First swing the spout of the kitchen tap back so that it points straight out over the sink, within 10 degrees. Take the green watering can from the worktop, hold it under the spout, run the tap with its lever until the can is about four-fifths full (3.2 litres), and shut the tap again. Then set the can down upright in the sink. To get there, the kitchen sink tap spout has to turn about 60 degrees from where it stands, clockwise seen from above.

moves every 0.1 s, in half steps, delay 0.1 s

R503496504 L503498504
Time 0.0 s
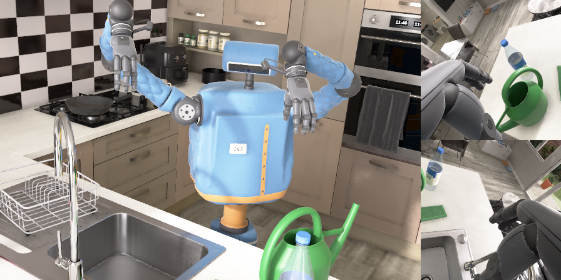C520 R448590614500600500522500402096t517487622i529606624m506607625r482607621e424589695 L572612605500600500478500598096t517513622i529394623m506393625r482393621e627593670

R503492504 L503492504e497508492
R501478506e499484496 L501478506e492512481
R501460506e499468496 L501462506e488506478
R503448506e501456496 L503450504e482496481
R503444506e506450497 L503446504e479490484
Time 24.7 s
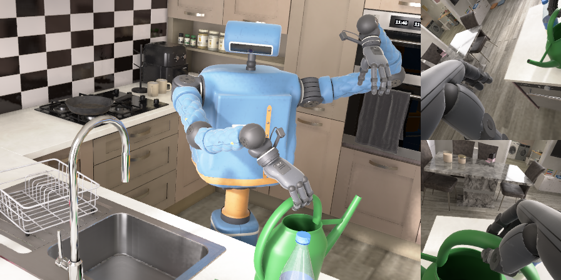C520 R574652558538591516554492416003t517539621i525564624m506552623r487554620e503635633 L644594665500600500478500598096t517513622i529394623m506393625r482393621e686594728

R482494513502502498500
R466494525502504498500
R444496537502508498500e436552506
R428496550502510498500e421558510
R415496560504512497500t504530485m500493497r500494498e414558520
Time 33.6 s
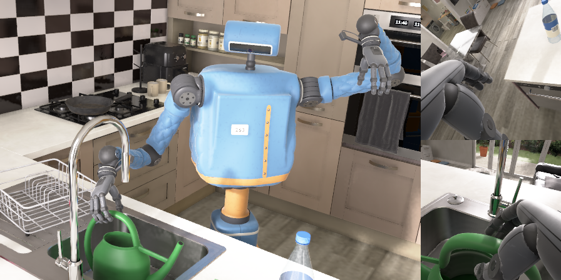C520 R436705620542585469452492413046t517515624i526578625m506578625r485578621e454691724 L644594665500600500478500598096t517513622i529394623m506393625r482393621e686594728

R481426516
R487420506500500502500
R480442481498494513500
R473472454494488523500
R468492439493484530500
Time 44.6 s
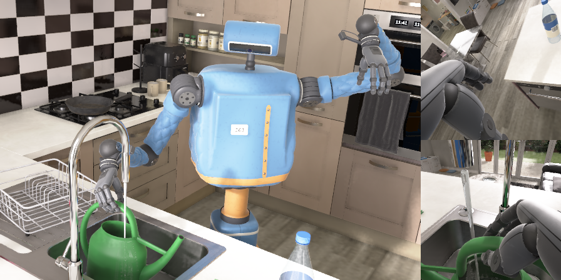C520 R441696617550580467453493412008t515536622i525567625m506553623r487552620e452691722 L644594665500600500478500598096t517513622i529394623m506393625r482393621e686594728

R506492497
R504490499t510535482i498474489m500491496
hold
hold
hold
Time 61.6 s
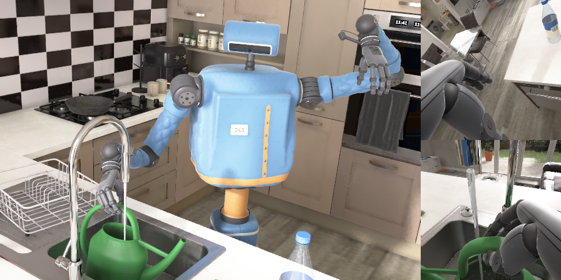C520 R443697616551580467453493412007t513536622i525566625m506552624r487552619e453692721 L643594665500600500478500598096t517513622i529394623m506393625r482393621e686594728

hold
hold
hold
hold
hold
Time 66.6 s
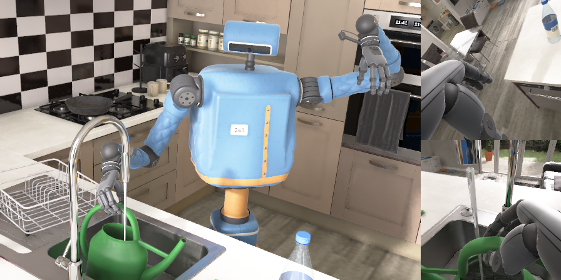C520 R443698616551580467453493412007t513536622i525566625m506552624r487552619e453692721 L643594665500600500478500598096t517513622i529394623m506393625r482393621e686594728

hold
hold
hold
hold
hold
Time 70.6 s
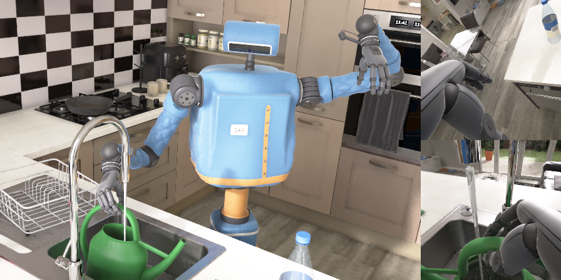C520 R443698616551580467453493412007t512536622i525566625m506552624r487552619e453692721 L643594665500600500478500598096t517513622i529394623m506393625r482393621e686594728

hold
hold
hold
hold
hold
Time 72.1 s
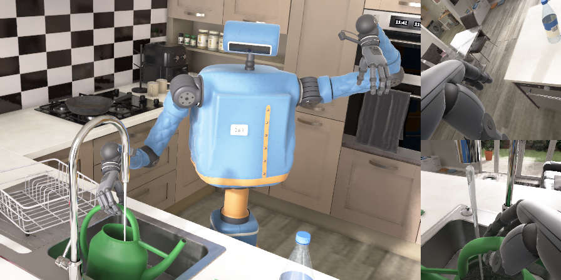C520 R443698616551580467453494412007t512536622i525566625m506552624r487552619e453692721 L643594665500600500478500598096t517513622i529394623m506393625r482393621e686594728

R508484501
R516490497
R522494496
R522494496
R514486499t510537481i498475490m500488494
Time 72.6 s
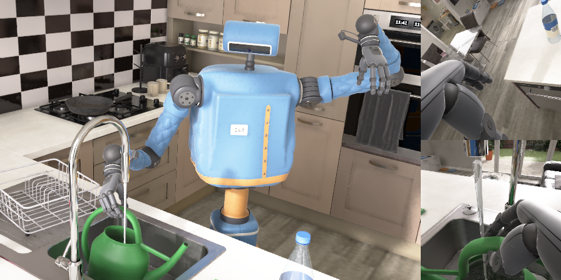C520 R446700614551580467453494412007t512536622i525566625m506552624r487552619e455693721 L643594665500600500478500598096t517513622i529394623m506393625r482393621e686594728

R507486503
R493490507
R482496511
R476494515
R476494515
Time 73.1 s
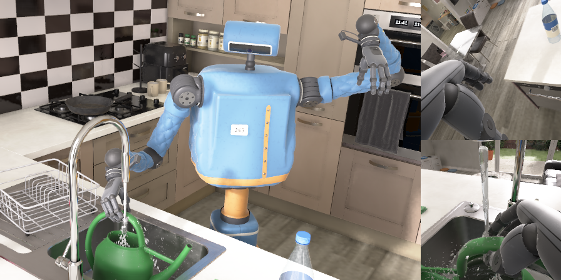C520 R446703614551579467453494412007t512536622i525566625m506552624r487552620e457693721 L644594665500600500478500598096t517513622i529394623m506393625r482393621e686594728

R478496514
R484498513
R492496510
R497494507
hold
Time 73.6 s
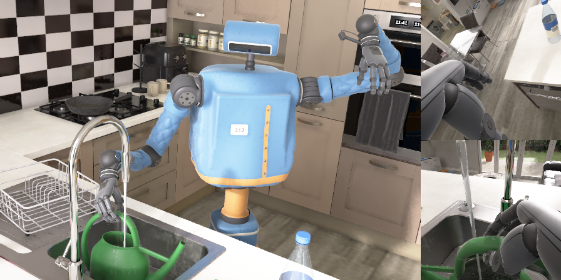C520 R441705616551579466453493412006t513536622i525566624m506552624r487552620e455692723 L644594665500600500478500598096t517513622i529394623m506393625r482393621e686594728

hold
hold
R507506503t506526490i499483495m500492497r500498499
Rt501506498i500496499m500498499r500499500
Rt500499500i500501500m500501500r500501500
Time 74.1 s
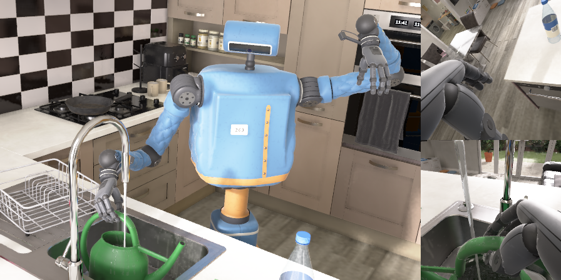C520 R441705616551579465453492412006t513537622i525566624m506552624r487552620e455692723 L644594665500600500478500598096t517513622i529394623m506393625r482393621e686594728

R507506503t500498500i500501500r500502500
Rt500499500i500502500m500502500r500502500
Rt500498500i500502500m500502500r500502500
Rt502493500i501507500m500510500r499506500
Rt504486501i501512500m500518499r499515501
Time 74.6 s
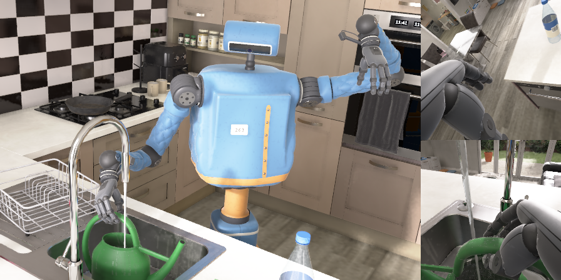C520 R441706616550579466453492412013t512533622i525569625m506555625r487555620e455692723 L644594665500600500478500598096t517513622i529394623m506393625r482393621e686594728

Rt505482501i501514500m500524498r498519501
Rt503488501i501509500m500521499r499513501
Ri500503500m500509500r499510500
Ri500498500m500500501
Ri500496500
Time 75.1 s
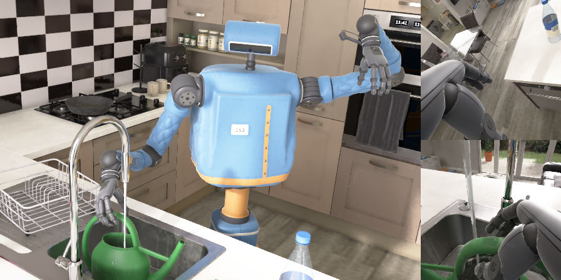C520 R442706616550580466453492412050t516516623i527583625m506581623r485574621e455692723 L644594665500600500478500598096t517513622i529394623m506393625r482393621e686594728

Ri500496500
Rr500501500
hold
hold
hold
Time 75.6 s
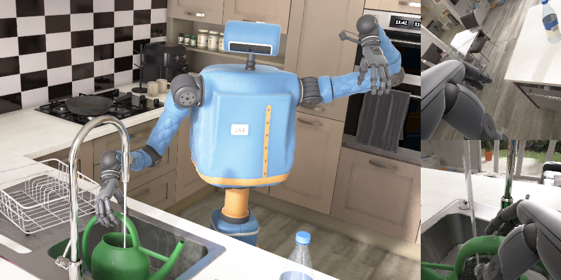C520 R442706616550580467453492412047t516515623i526579625m506578624r485578621e455692723 L644594665500600500478500598096t517513622i529394623m506393625r482393621e686594728

hold
R498500502
hold
hold
R500498502
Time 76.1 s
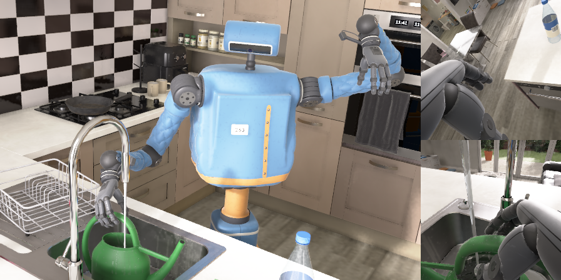C520 R442706616550580467453493412047t516515623i526578625m506578624r485578621e455692723 L644594665500600500478500598096t517513622i529394623m506393625r482393621e686594728

hold
R497492505
R489482508
R482468513
R475456519
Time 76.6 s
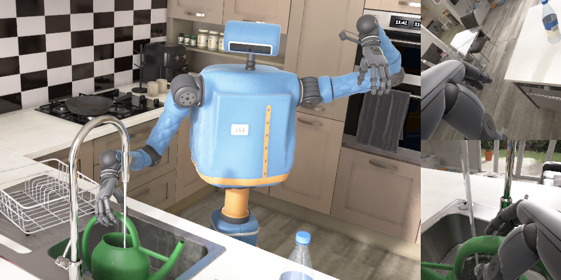C520 R441705617550580467453492412047t516515623i526578625m506578624r485578621e455692723 L644594665500600500478500598096t517513622i529394623m506393625r482393621e686594728

R475444519
R480430514
R483432505499498504500
R482450491497494515500
R482472479496490525500
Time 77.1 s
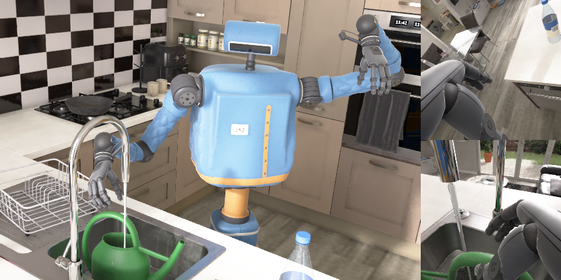C520 R435690620549581467454492412047t516515623i526578625m506578624r485578621e446688723 L644594665500600500478500598096t517513622i529394623m506393625r482393621e686594728

R481490473495488529500
R481500473496488531500
R479502473494490532500e487494482
R480502471494488532500e489494482
R480502471494488532500
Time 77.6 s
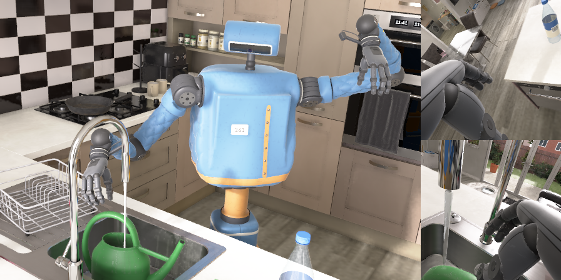C520 R429688613529590467467477408047t516515623i526578625m506578624r485578621e440684718 L644594665500600500478500598096t517513622i529394623m506393625r482393621e686594728

R480504471494488532500
R480504471494488532500
R481504473496490531500
R481510475495490529500
R486522480496492521500
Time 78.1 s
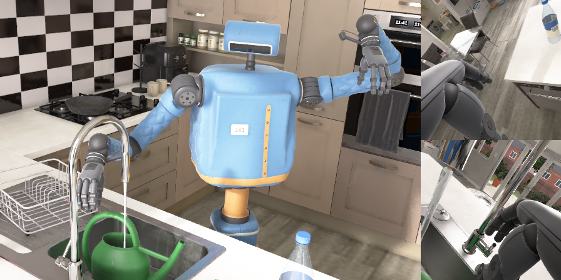C520 R423689604505593465487466407047t516515623i526578625m506578624r485578621e436681714 L644594665500600500478500598096t517513622i529394623m506393625r482393621e686594728

R492540491498496511500
R495554497
R498560498
R500552500
R498538500
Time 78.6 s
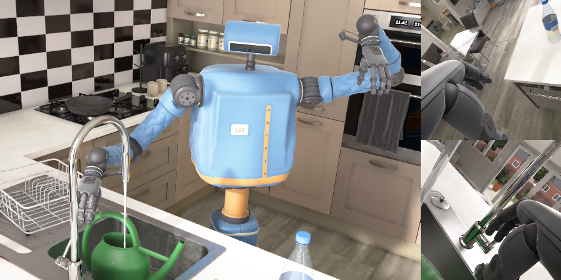C520 R420701601497593463494463407047t516515623i526578625m506578624r485578621e437682714 L644594665500600500478500598096t517513622i529394623m506393625r482393621e686594728

R498524500
R500510502
hold
hold
hold
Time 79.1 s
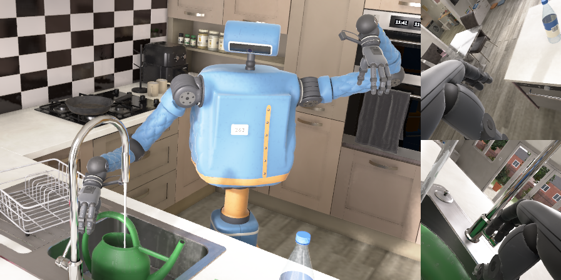C520 R420708600497593463494463407047t516515623i526578625m506578624r485578621e439684714 L644594665500600500478500598096t517513622i529394623m506393625r482393621e686594728

hold
hold
hold
hold
hold
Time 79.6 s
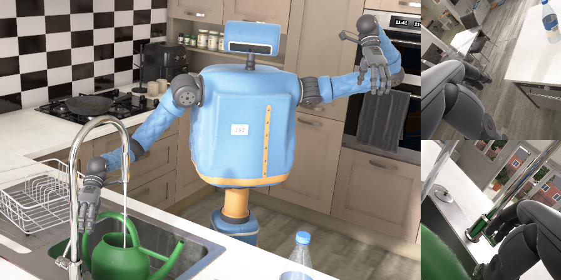C520 R420708600497593463494463407047t516515623i526578625m506578624r485578621e439684714 L644594665500600500478500598096t517513622i529394623m506393625r482393621e686594728

hold
hold
hold
hold
hold
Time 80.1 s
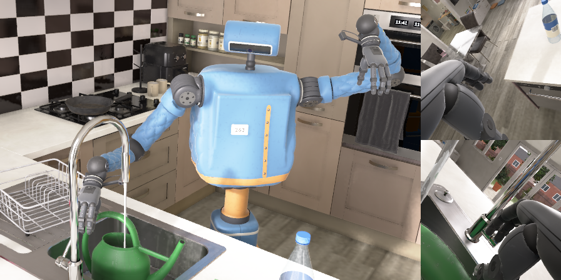C520 R420708600497593463494463407047t516515623i526578625m506578624r485578621e439684714 L644594665500600500478500598096t517513622i529394623m506393625r482393621e686594728

hold
hold
hold
hold
hold
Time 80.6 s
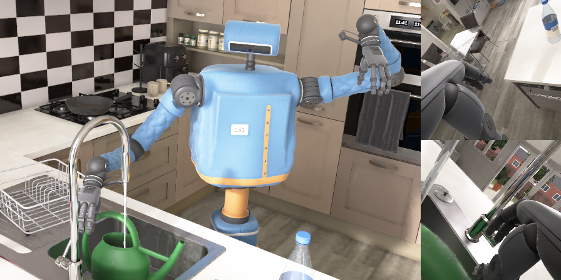C520 R420708600497593463494463407047t516515623i526578625m506578624r485578621e439684714 L644594665500600500478500598096t517513622i529394623m506393625r482393621e686594728

hold
hold
hold
hold
hold
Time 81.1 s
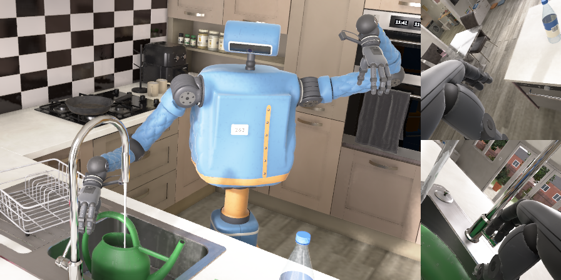C520 R420708600497593463494463407047t516515623i526578625m506578624r485578621e439684714 L644594665500600500478500598096t517513622i529394623m506393625r482393621e686594728

R490496490
R482494477
R475492464
R465492455
R458498451m500512503
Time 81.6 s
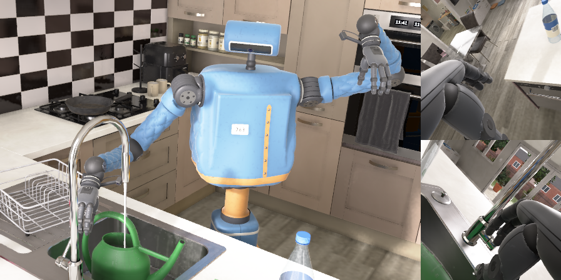C520 R418706596497593462495462408042t516515623i526578625m506568622r485578621e437682710 L645594666500600500478500598096t517513622i529394623m506393625r482393621e686594728

R457506453m500515503
R461500454m500516503
R466494459m500513502
R472494467m500511501
R475492474
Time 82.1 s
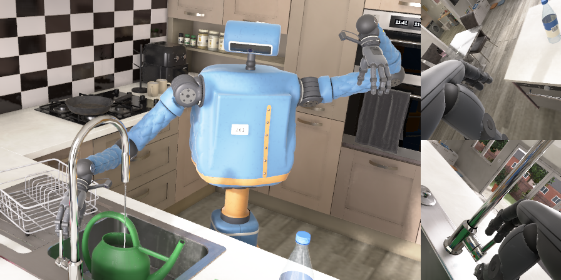C520 R411705586497592462495462408046t516515623i526578625m506577625r485578621e433678699 L644594665500600500478500598096t517513622i529394623m506393625r482393621e686594727

R478496482m500513501
Rm500516501
R479498486502504498500m500518501
Rm500520501
R481496487m500521501
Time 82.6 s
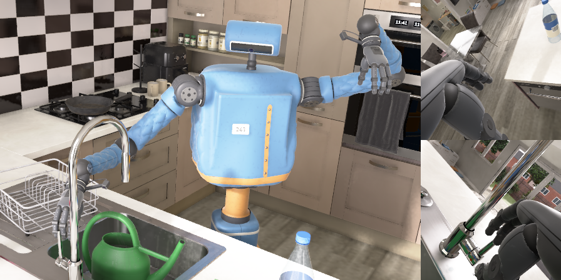C520 R410704584497592461496461408043t516515623i526578625m506571624r485578621e432676696 L645594666500600500478500598096t517513622i529394623m506393625r482393621e686594727

R489490498m500522501
R498480511m500523501
R509460525m500521500
R521444539m500518500
R532438553503504493500m500505499
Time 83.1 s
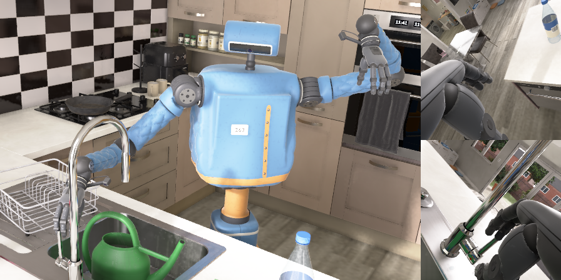C520 R410701586497593462495462408052t516515623i526578625m506588625r485578621e432677700 L644594665500600500478500598096t517513622i529394623m506393625r482393621e686594727

R535440561504504487500m500489500
R531462559506506477500m500484500 L501498504
R526488554506508468500
R523498551508510464500m500493500e521520527
R521500551508510464500
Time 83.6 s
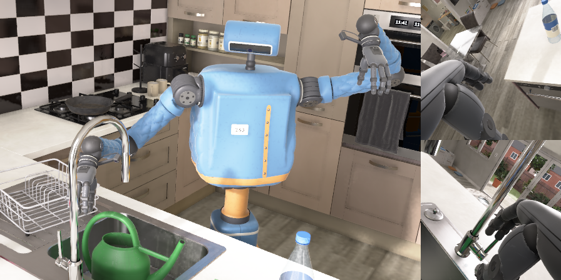C520 R419690601510593465484467407048t516515623i526578625m506581625r485578621e433679710 L644594665500600500478500598096t517513622i529394623m506393625r482393621e686594728

R521500551508510464500
R522500551508510464500
R522500551506510466500
R521500549506508466500
R520502543507508470500
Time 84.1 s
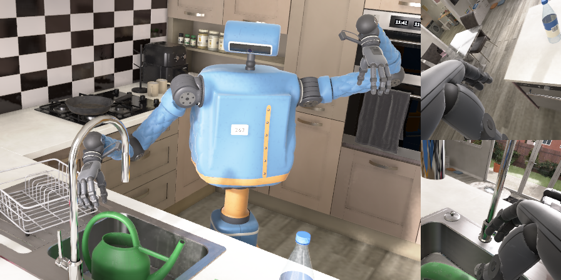C520 R426690614537587469466482408047t516515623i526578625m506578625r485578621e439683719 L644594665500600500478500598096t517513622i529394623m506393625r482393621e686594728

R521506535506506475500
R521516516503504485500
R522528500501502494500
R525534491
R523534490 L501498504
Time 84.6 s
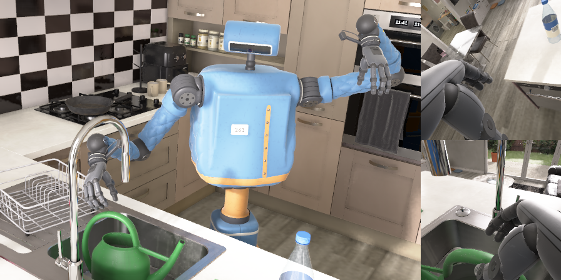C520 R432693621551580470459492409047t516515623i526578625m506578625r485578621e445687723 L644594665500600500478500598096t517513622i529394623m506393625r482393621e686594727

R522532488
R523532490
R521528490
R517524493
R509512496
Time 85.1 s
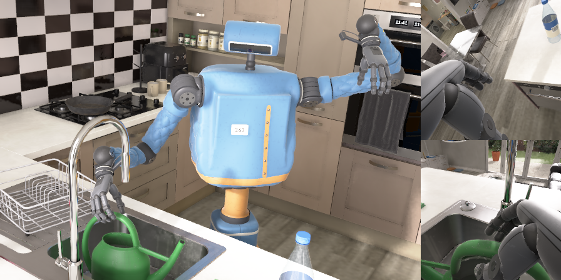C520 R438703617552580470459492409047t516515623i526578625m506578625r485578621e450690723 L644594665500600500478500598096t517513622i529394623m506393625r482393621e686594728

hold
R498498502
hold
Rt500502500i500497500m500497500r500497500
Rt500504500i500495500m500495500r500495500
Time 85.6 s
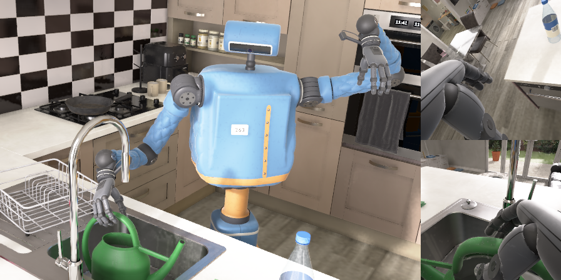C520 R440705616552580470459492409047t516515623i526578625m506578625r485578621e451690723 L644594665500600500478500598096t517513622i529394623m506393625r482393621e686594728

Rm500495500
Rt500504500i500495500m500495500r500495500
Rt500504500i500495500m500495500r500495500
Rt500504500i500495500m500495500r500495500
Rt500504500i500495500m500495500r500495500
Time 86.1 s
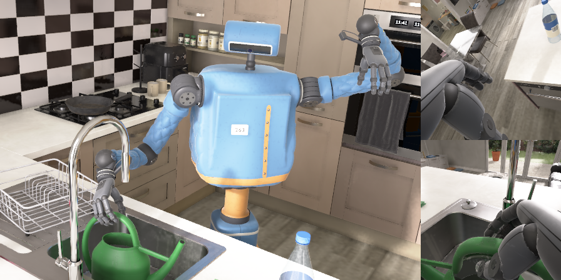C520 R440705616552580470459492409035t517520623i526572625m506571625r485572621e451690723 L644594665500600500478500598096t517513622i529394623m506393625r482393621e686594728

Rt500504500i500495500m500495500r500495500
Rt500504500i500497500m500495500r500495500
Rt500504500i500500499m500495500r500495500
Rt500504500m500494500r500495500
Rt500504500m500494500r500495500
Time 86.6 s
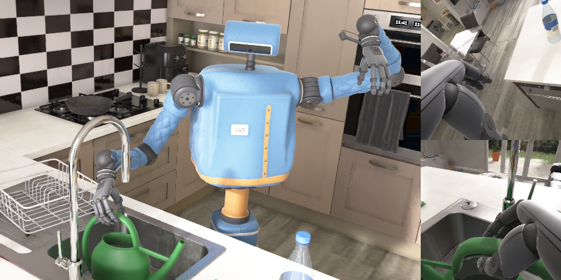C520 R440705616552580470459492409024t517525624i525568625m506564625r486564621e451690723 L644594665500600500478500598096t517513622i529394623m506393625r482393621e686594728

Rt500504500i500501500m500494500r500495500
Rt500505500i500501501m500494500r500495500
Rt500505500m500494499r500495500
Rt500505500i500501500m500493499r500495500
Rt501511497i500494499m500496498r500501500
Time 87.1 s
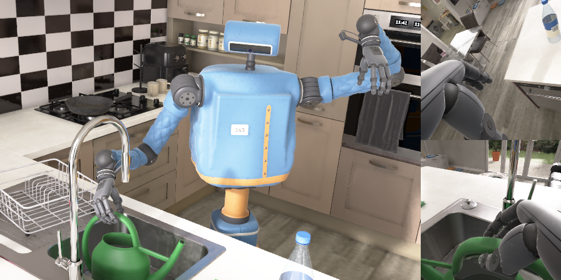C520 R440705616552580470459492409017t517530624i526570625m506557625r487557621e451690723 L644594665500600500478500598096t517513622i529394623m506393625r482393621e686594728

Rt502519493i499489497m500494496
Rt503525490i499486496m500492495
Rt504527488i499485495m500491495r500501500
Rt504525489
Rt505528488i499483495m500490496r500498500
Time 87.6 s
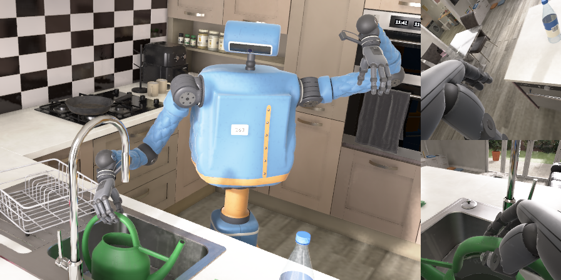C520 R440706617552580470459492409010t516535623i525568624m506555624r487557621e451690723 L644594665500600500478500598096t517513622i529394623m506393625r482393621e686594728

Rt505531485i498480493m500489495
Rt506536481i498477492m500488494
R498490502
R498486502t507536481m500489495
R498482500
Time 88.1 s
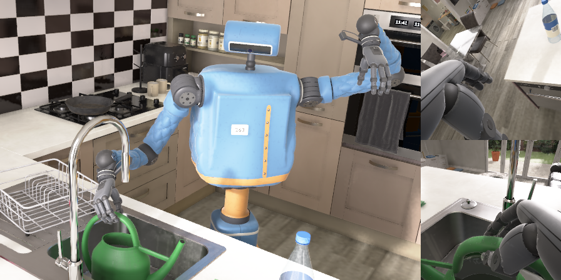C520 R440706617552580470459492409009t515536622i525567624m506554624r487556621e452691723 L644594665500600500478500598096t517513622i529394623m506393625r482393621e686594728

R498478500r500496498
R498474500
R498470500
R500466500i498478492m500487493r500495498 L503498506
R500462502
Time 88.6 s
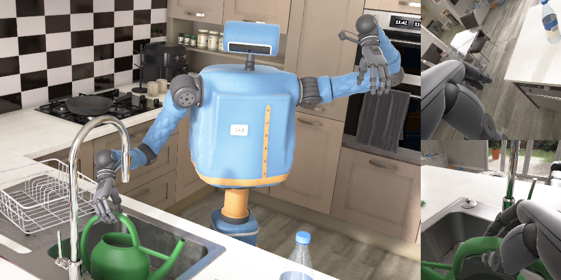C520 R440705617552580471459494409009t514535622i525567624m506555625r487555621e451690723 L643594665500600500478500598096t517513622i529394623m506393625r482393621e686594728

R499460504
R497460505
R499460504
R497444507
R499446506
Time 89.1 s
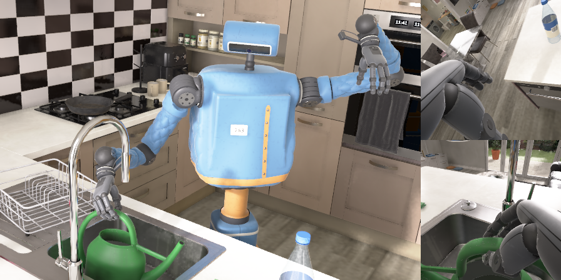C520 R440702616552580471459494409010t513535622i525567624m506555625r487554620e450690722 L643593665500600500478500598096t517513622i529394623m506393625r482393621e686594728

R501454504
R505468505
R507466503
R511468502
R514470499
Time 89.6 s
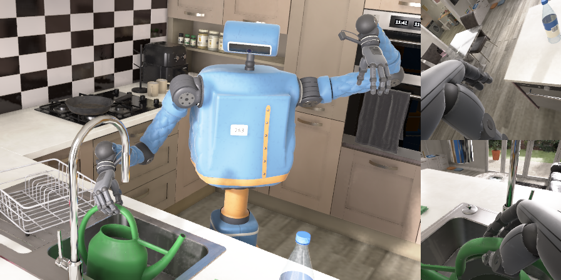C520 R440698616552580471459494409010t513535623i525567624m506555625r487554620e448689722 L643594665500600500478500598096t517513622i529394623m506393625r482393621e686594728

R516472499
R518474501
R518474501
R516474501
R511474502
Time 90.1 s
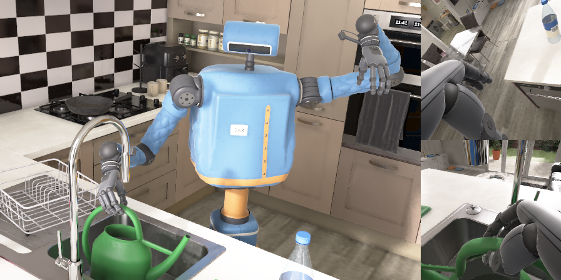C520 R444697616552580471459494409010t513535623i525567624m506555625r487554620e450690721 L643594665500600500478500598096t517513622i529394623m506393625r482393621e686594728

R503474504
hold
hold
hold
hold
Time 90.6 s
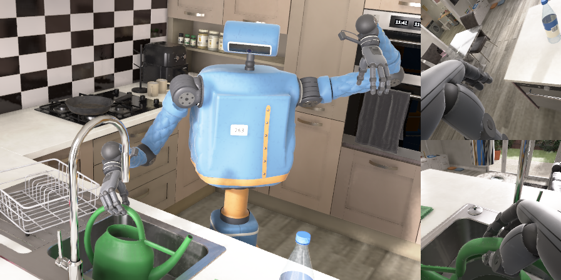C520 R446697615552580471459494409009t513535623i525567624m506555625r487554620e450690721 L643594665500600500478500598096t517513622i529394623m506393625r482393621e686594728

hold
R505470503
R505466503
R503468506
hold
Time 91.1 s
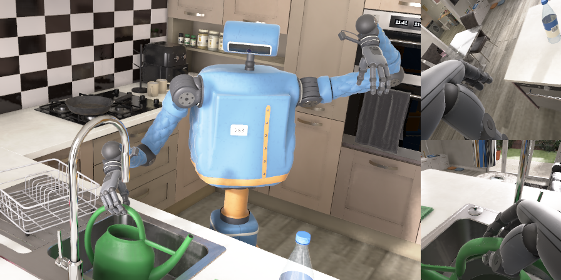C520 R447697615552580471459494409009t513535622i525567624m506555625r487554620e450690721 L643594665500600500478500598096t517513622i529394623m506393625r482393621e686594728

hold
hold
R499484504
R501496504
R501504504
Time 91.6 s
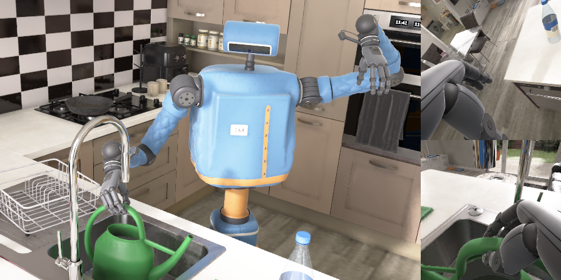C520 R446696615552580471459493409009t513535622i525567624m506555625r487554620e450690721 L643594665500600500478500598096t517513622i529394623m506393625r482393621e686594728

R497502505
R489498508
R484494513
R480490514
R480486514
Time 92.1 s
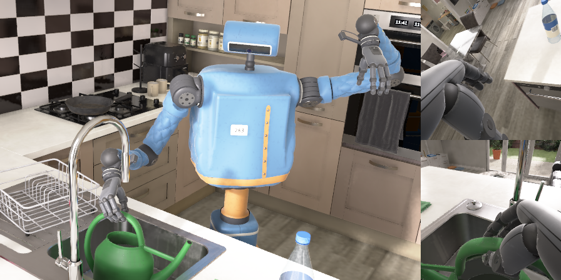C520 R445704616552580471459494409009t513535622i525567624m506555625r487554620e452691723 L643594665500600500478500598096t517513622i529394623m506393625r482393621e686594728

R488484510
hold
hold
hold
R505498503t506529487i499483494m500491495r500497499
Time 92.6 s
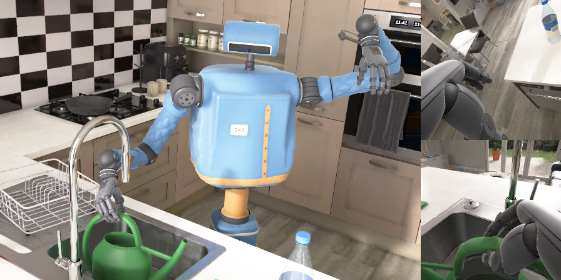C520 R442705617552580470459493409009t513535623i525567624m506554625r487554620e451690724 L643594665500600500478500598096t517513622i529394623m506393625r482393621e686594728

Rt502510497i500494499m500497499r500499500
Rt500499500i500501500m500501500r500501500
Rt500498500i500501500m500501500r500501500
Rt500498500i500502500m500501500r500502500
Rt500498500i500502500m500502500r500502500
